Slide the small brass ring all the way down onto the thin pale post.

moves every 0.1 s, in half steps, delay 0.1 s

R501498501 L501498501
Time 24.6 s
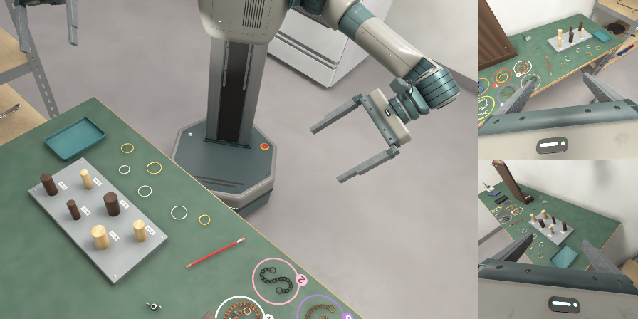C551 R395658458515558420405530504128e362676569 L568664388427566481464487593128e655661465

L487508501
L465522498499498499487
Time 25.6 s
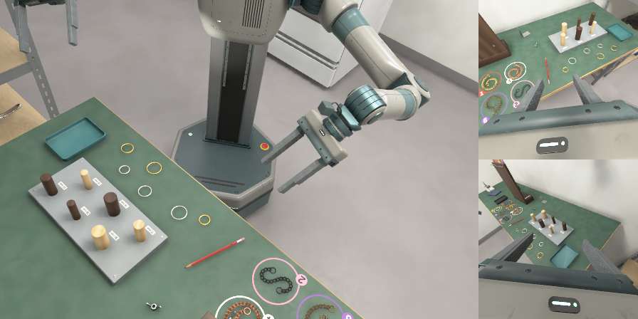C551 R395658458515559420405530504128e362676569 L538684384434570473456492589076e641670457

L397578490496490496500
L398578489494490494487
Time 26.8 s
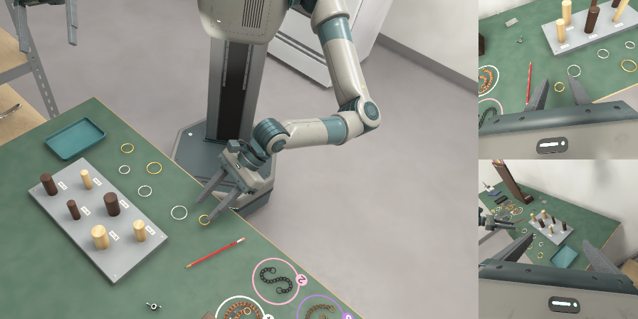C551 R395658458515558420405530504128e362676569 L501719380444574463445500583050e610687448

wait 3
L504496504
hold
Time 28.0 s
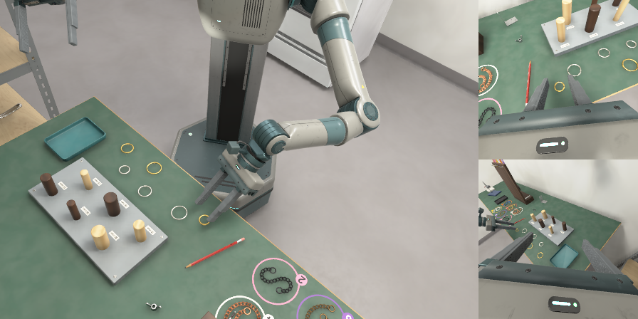C551 R395658458515558420405530504128e362676569 L501721380444574463444500583050e610688448

L499538499
L500530500
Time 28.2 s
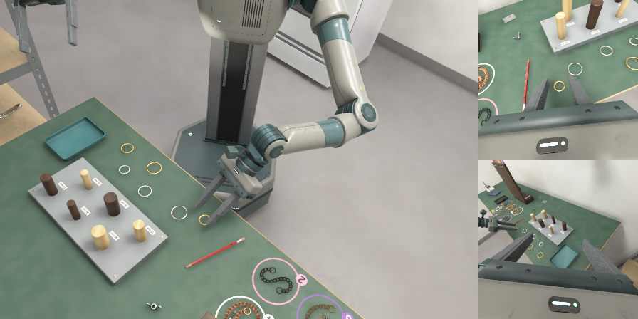C551 R395658458515558420405530504128e362676569 L500724379444574463445500583050e609690449

L501518501
L501510501
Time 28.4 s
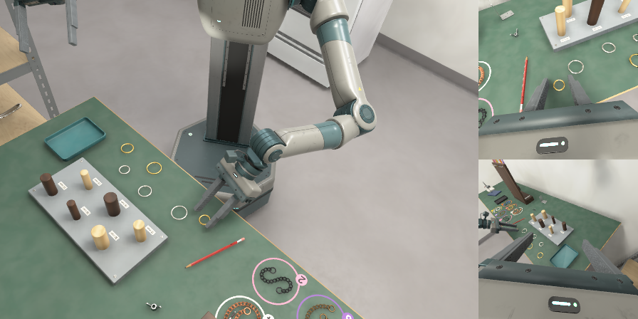C551 R395658458515558420405530504128e362676569 L500728379444574463445500583050e609691450

hold
hold
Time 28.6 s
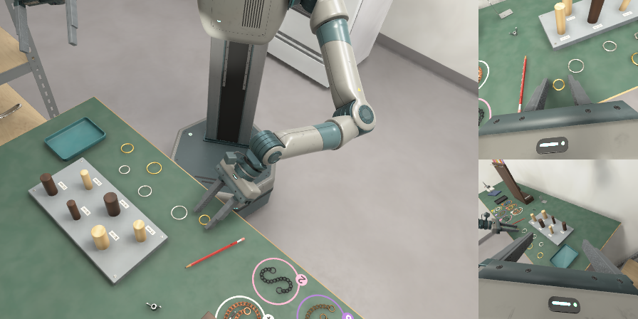C551 R395658458515558420405530504128e362676569 L500729379444574463445500583050e609692450

hold
L501498501500500500460
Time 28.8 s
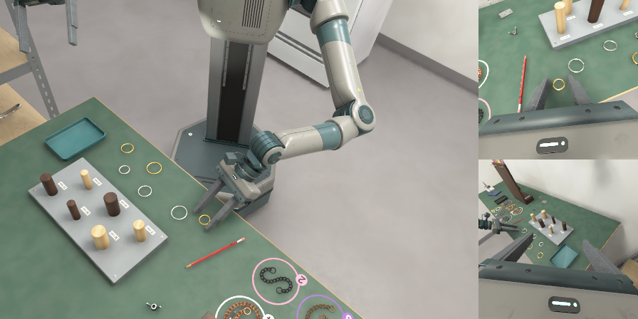C551 R395658458515558420405530504128e362676569 L500729379444574463445500583050e609692450

L501498501500500500460
L501498501500500500460
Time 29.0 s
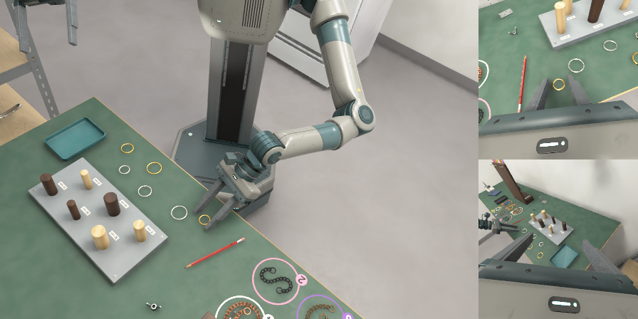C551 R395658458515558420405530504128e362676569 L500729379444574463445500583033e609692450

L501498501500500500490
L501498501500500500490
L503498503500500500490
hold
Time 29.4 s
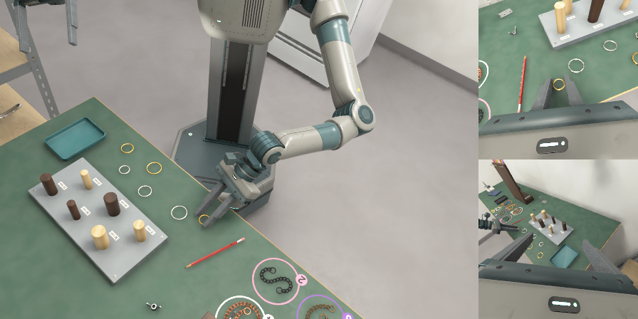C551 R395658458515558420405530504128e362676569 L500729379444574463445500583031e608692450

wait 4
L499476501
L490452504
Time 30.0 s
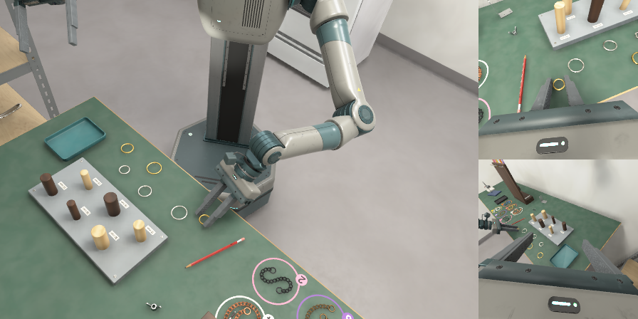C551 R395658458515558420405530504128e362676569 L500729379444574463445500583031e609692450

L470422509
L446410516
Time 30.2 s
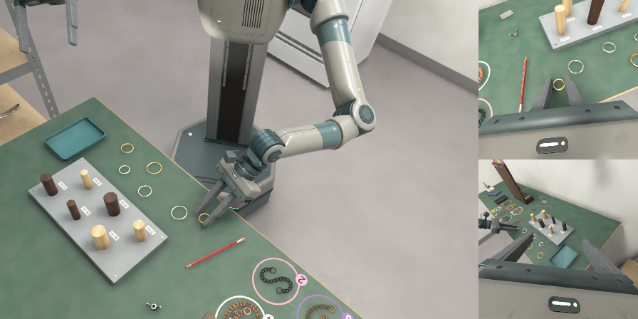C551 R395658458515558420405530504128e362676569 L500726379444574463444500583031e608690449

L423412521
L405422525
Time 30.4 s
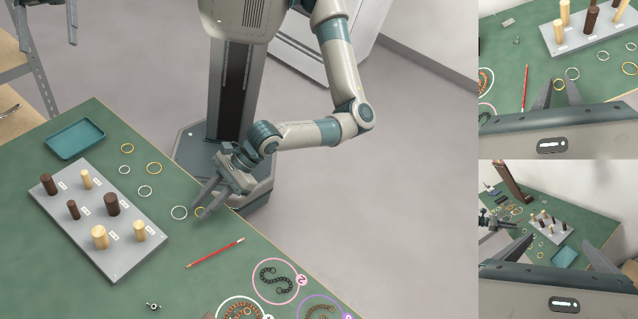C551 R395658458515558420405530504128e362676569 L496719380444574463444500583031e605687447

L393436527
L388448530
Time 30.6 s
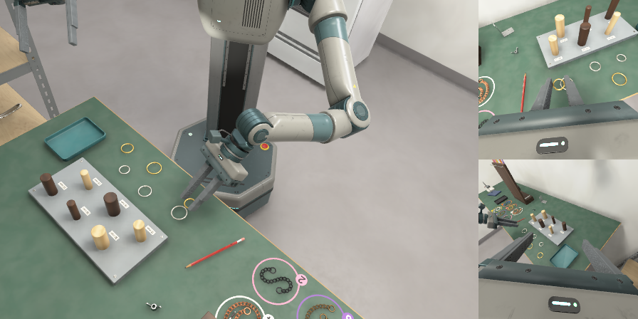C551 R395658458515558420405530504128e362676569 L487712382444574463445500583031e599684444

L383456531
L380464531
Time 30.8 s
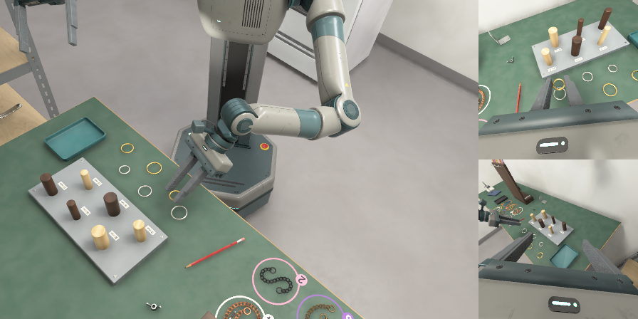C551 R394658458515559420405530504128e362676569 L478707384444574463445500583031e590681442

L379472532
L378478531
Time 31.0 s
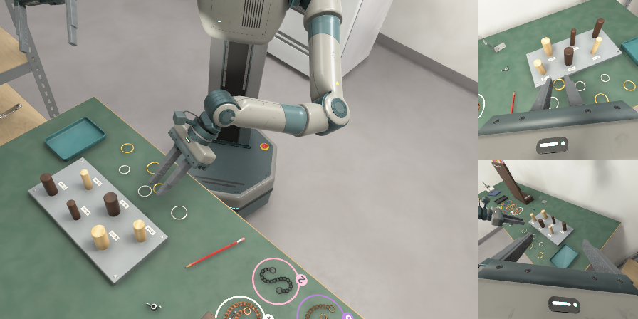C551 R395658458515559420405530504128e362676569 L467704387444574463445500583031e581679441

L378484531
L378488531
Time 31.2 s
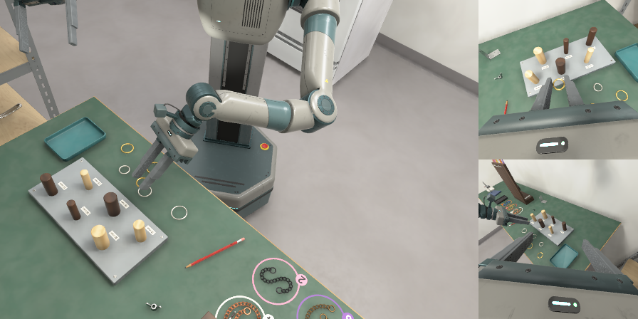C551 R395658458515559420405530504128e362676569 L456702389444575463445500583031e571677440

L378494531
L380500531
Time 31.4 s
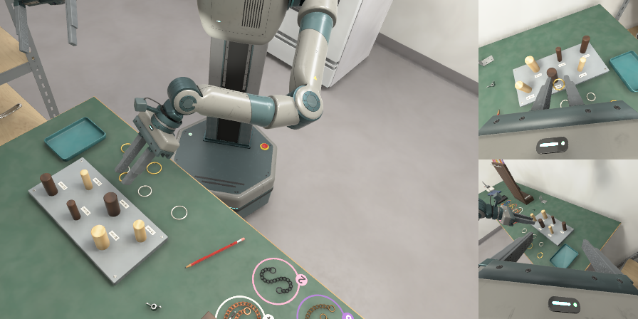C551 R394658458515559420405530504128e362676569 L445701392444575463445500583031e561675441

L392504528
L410506525
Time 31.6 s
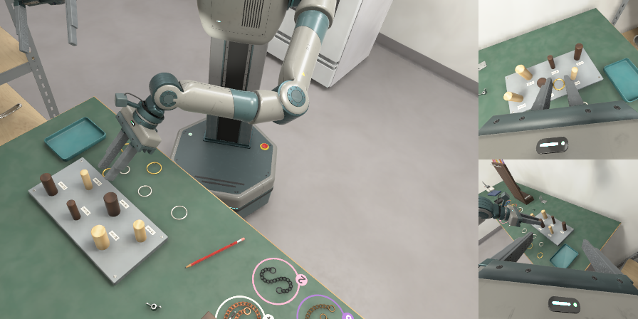C551 R394658458515559420405530504128e361676569 L434702394445575463445500583031e550673443

L434508518
L454508513
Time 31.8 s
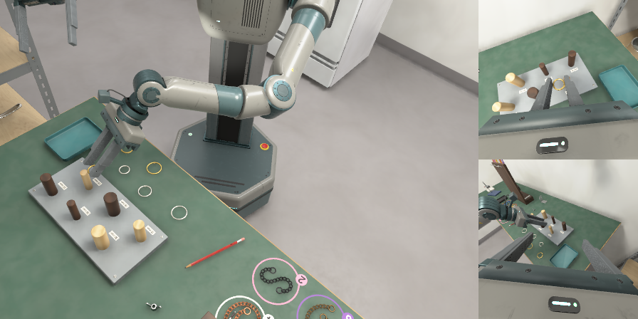C551 R394658458515558420405530504128e361676569 L425702396445575463445500583031e542671446

L476506509
hold
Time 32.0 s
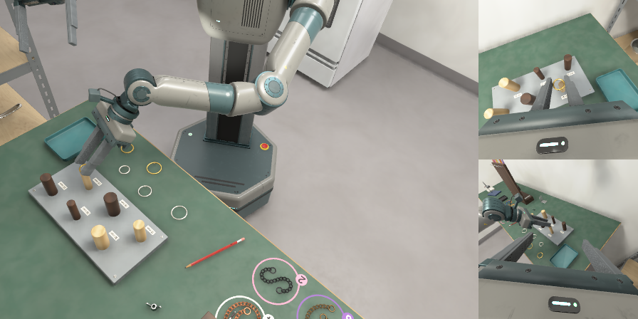C551 R394658458515558420405530504128e361676569 L420703397444575463445500583031e538671448

L500498503
hold
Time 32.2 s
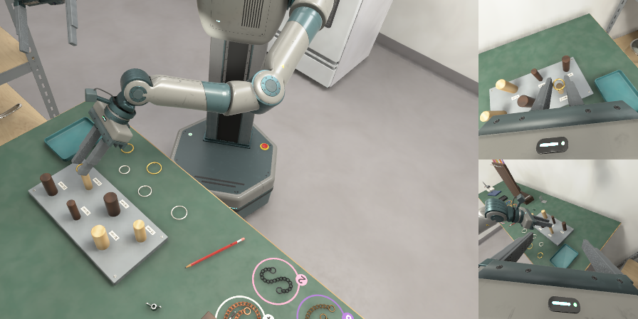C551 R395658458515558420405530504128e361676569 L419704398444574463445500583031e536671448

hold
L503504503
L503512503
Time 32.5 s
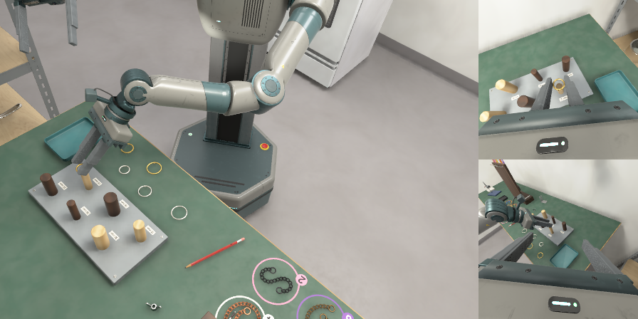C551 R395658458515558420405530504128e361676569 L419704398444574463445500583031e536671448

L504522502
L504526502
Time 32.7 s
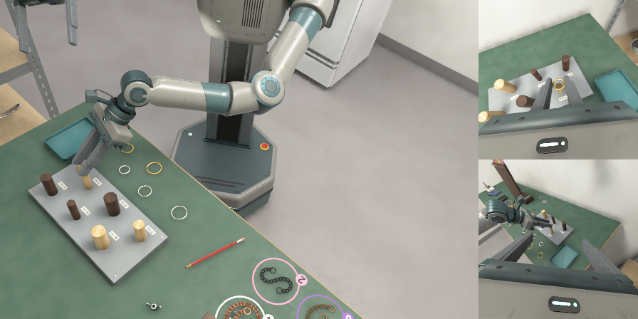C551 R395658458515558420405530504128e361676569 L419705398444574463445500583031e536671449

L504534502
L503540503
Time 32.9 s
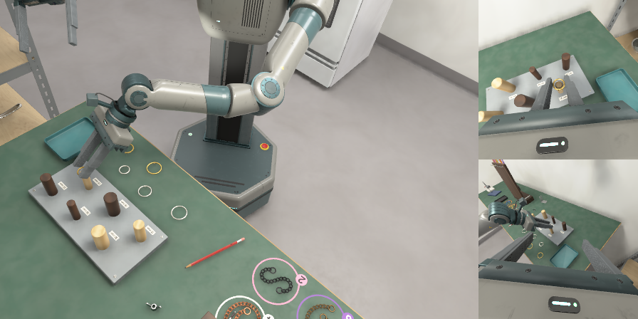C551 R395658458515558420405530504128e361676569 L419708398444574463445500583023e537673449

L501548501500500500478
L501542501
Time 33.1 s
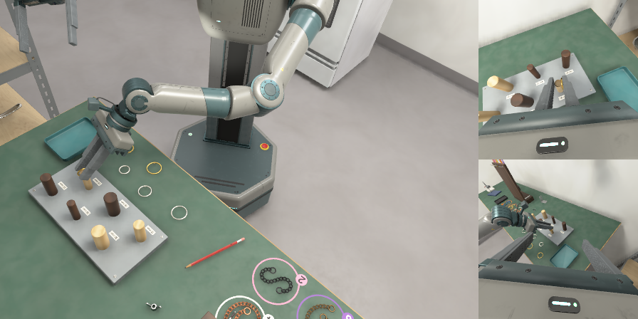C551 R395658458515558420405530504128e361676569 L419712398444574463445500583021e537674449

L501498501500500500500
hold
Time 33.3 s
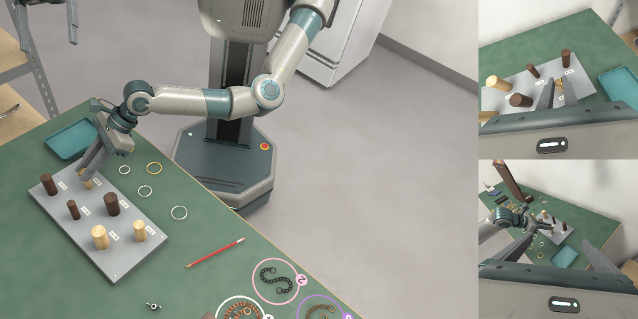C551 R395657459515558420405530504128e361676569 L419712398443573462445500583020e537675450

L503498503
hold
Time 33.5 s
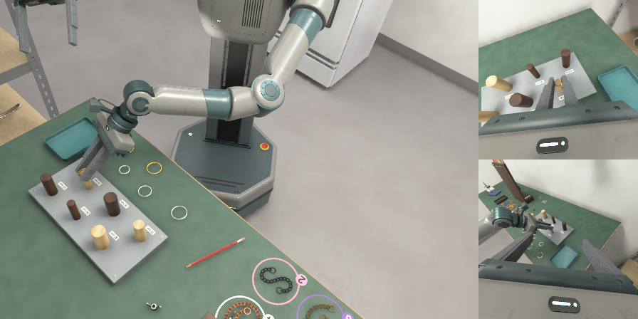C551 R394658458515559420405530504128e362676569 L419712398444574462445500583020e537676450

hold
hold
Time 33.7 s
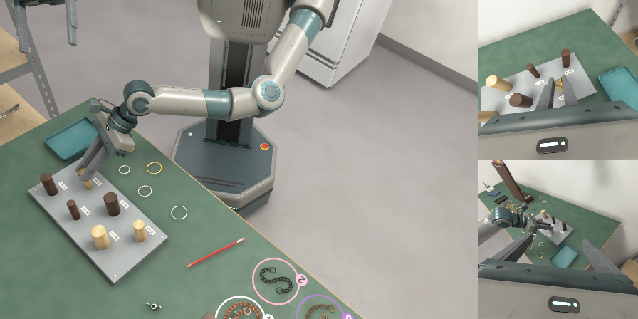C551 R394658458515558420405530504128e361676569 L419712398444574463445500583020e537676450

hold
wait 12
L503498503501500499530
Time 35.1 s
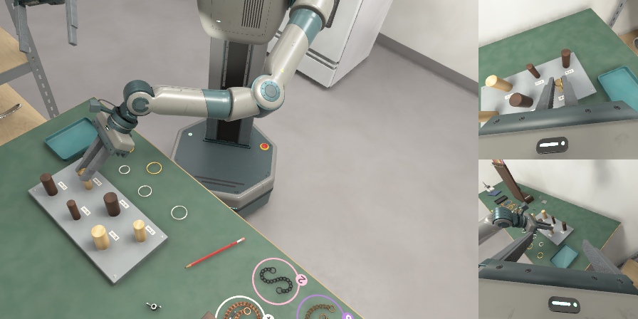C551 R395658458515558420405530504128e361676569 L419712398443574463445500583020e537676450

hold
hold
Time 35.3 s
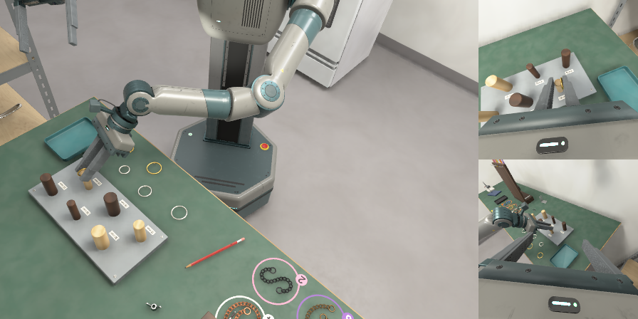C551 R395658458515558420405530504128e361676569 L419712398444574463445500583037e537676450

hold
hold
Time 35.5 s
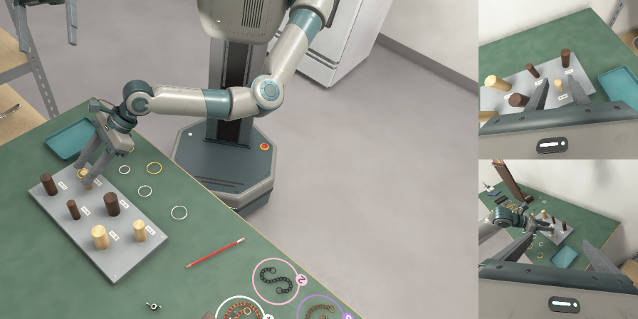C551 R394658458515558420405530504128e361676569 L419712398444574463445499583050e537675450

hold
hold
L517494512499496499500
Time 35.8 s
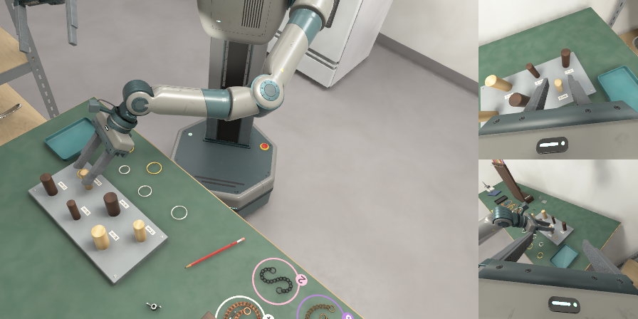C551 R395658458515558420405530504128e361676569 L419712398444574463445499583050e537675450

L528492523497494500500
L537494542499488501500
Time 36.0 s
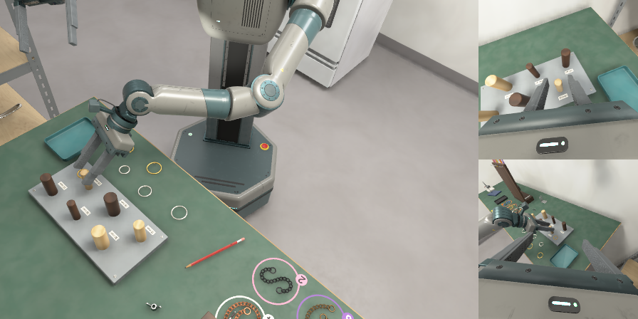C551 R394658458515558420405530504128e361676569 L419712398444574463444500583050e537675449

L531498559500486500493
L507506565500484500500
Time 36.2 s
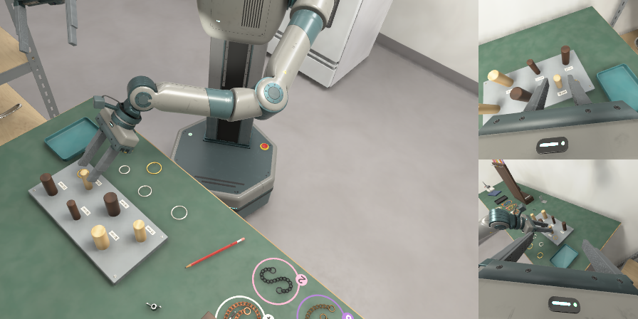C551 R395658458515558420405530504128e361676569 L422711401445574461442500581050e541677449

L479514562500486500500e470496512
L463516549500488500500e457484513
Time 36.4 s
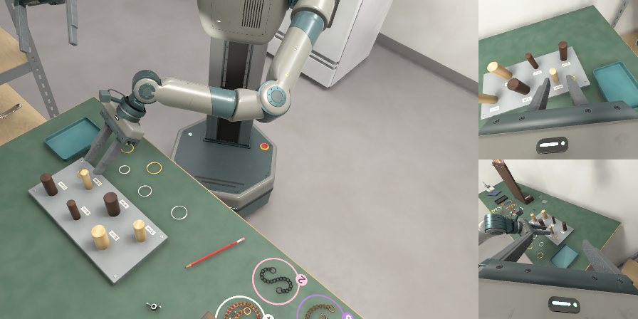C551 R395658458515558420405530504128e361676569 L424712407447574458438500578043e542680449

L467514535499490499500e459474509
L481508521e473482506
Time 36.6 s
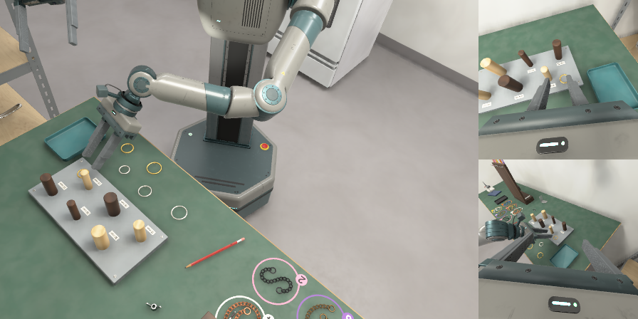C551 R394658458515558420405530504128e362676569 L421713411449574456435500576043e539678450

hold
hold
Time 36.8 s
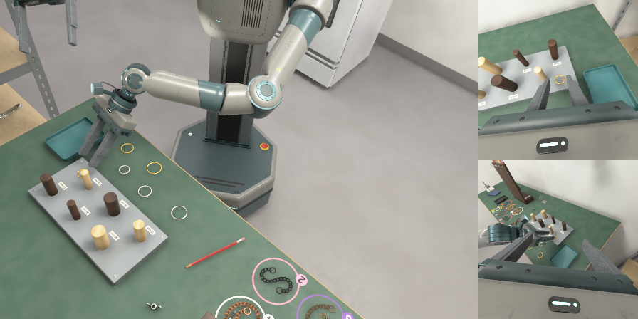C551 R394658458515558420405530504128e361676569 L418715413450574454433501574043e536677451

L501498501
L501498501
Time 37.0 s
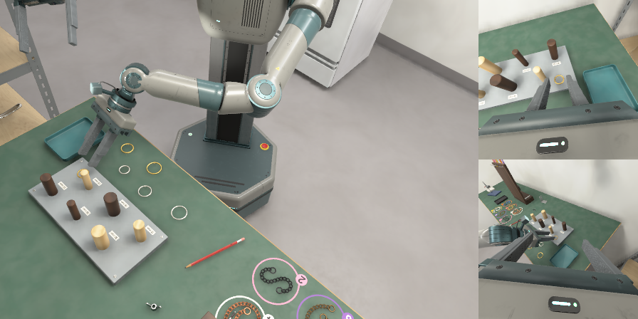C551 R395658458515558420405530504128e361675569 L418715414451574454433501574043e536676451

L500498500
L494504494
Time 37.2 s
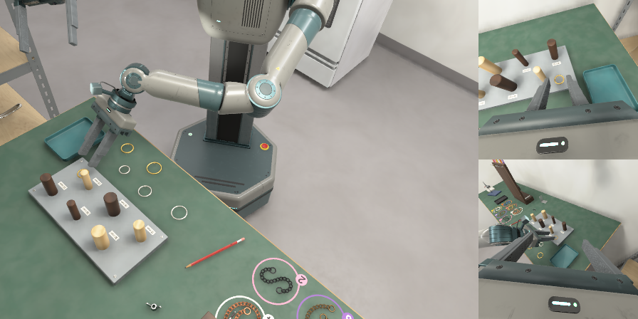C551 R395658458515558420405530504128e361676569 L418715413451574454433501574043e536676451

L489510488
L482518484
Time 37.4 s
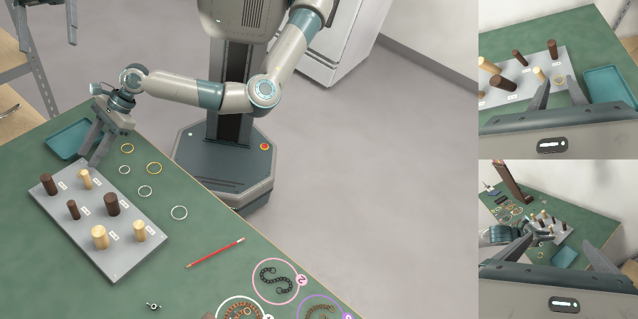C551 R395658458515558420405530504128e361676569 L418715413451574454433501574043e535676451

L478522482e470490512
L481528483501498501500e472482508
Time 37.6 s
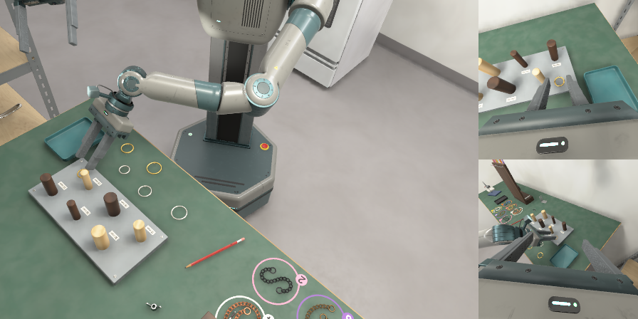C551 R395658458515558420405530504128e361676569 L416717412451574454433501574043e534676452

L485530484
L492530491
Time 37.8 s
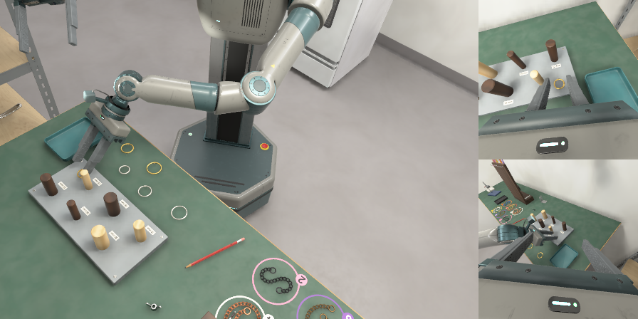C551 R394658458515558420405530504128e361676569 L414719410451574454433501574043e531675452

L497526497
L501516501
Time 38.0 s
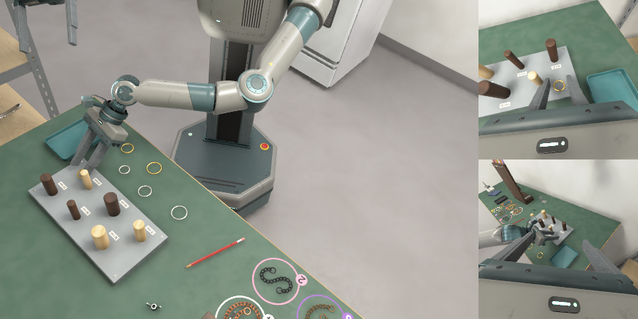C551 R394658458515558420405530504128e361676569 L413722409451574454432500574043e530675453

L501508501
hold
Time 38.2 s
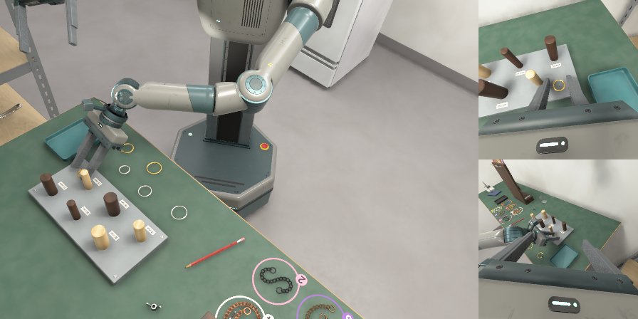C551 R395658458515558420405530504128e361676569 L412724408451574455432500574043e530676453

L503500500
hold
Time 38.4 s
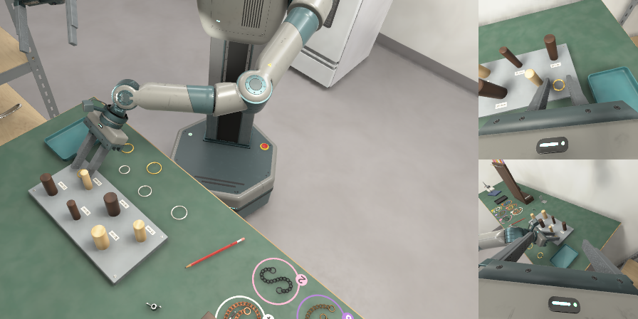C551 R395658458515558420405530504128e361676569 L412725408451574454432500574043e530676454

L504500502500500500460
L504500502500500500460
L504500502501500499465
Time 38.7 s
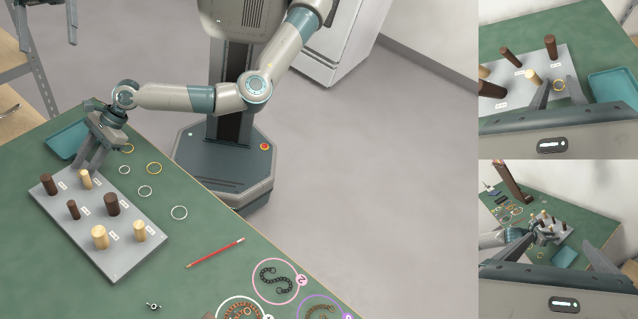C551 R395658458515558420405530504128e361676569 L412725408450574455432500574035e530676454

hold
hold
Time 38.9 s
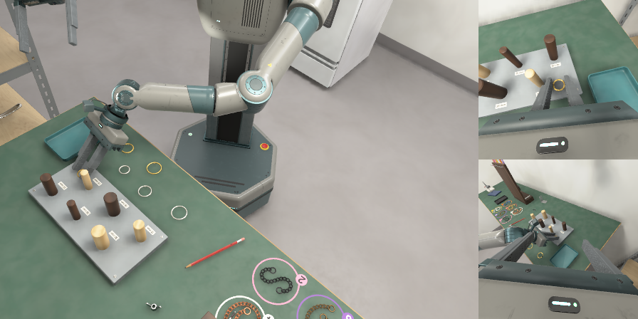C551 R395658458515558420405530504128e361676569 L412725408450574455432500574031e530676454

L501500501500500500500
hold
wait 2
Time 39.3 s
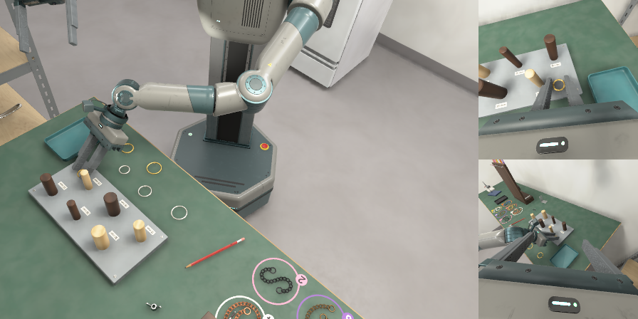C551 R395658458515558420405530504128e361676569 L412725408450574455433500574031e530676454

hold
L501482501
L501462501
L503434500
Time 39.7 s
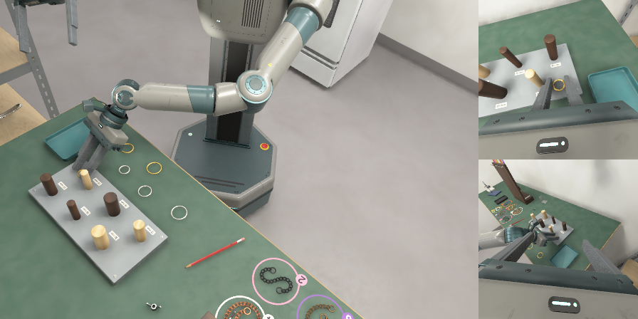C551 R395658458515558420405530504128e361676569 L412724408451574455432500574031e530676454

L506420500
L507412496
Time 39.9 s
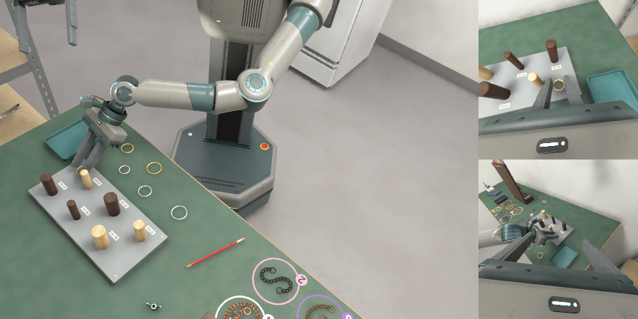C551 R394658458515558420405530504128e361676569 L412720408451574455432500574031e530673453

L510414488
L519424474
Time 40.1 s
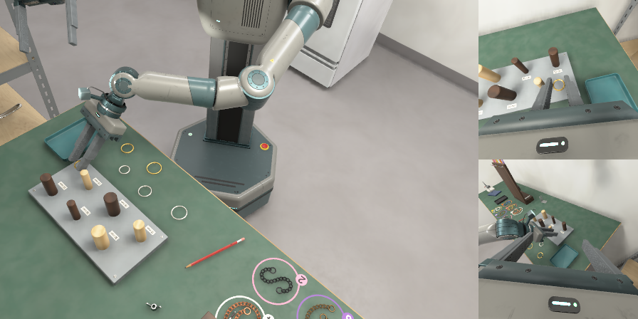C551 R395658458515558420405530504128e361676569 L413712408451574455433500574031e530669451

L528440460
L531468454
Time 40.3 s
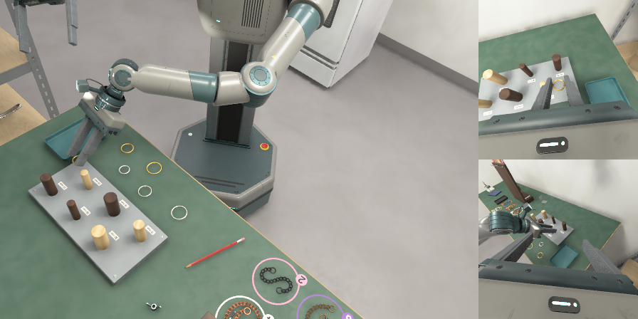C551 R395658458515558420405530504128e361676569 L414705406451574455433500574031e531665450

L528494457
L521512469
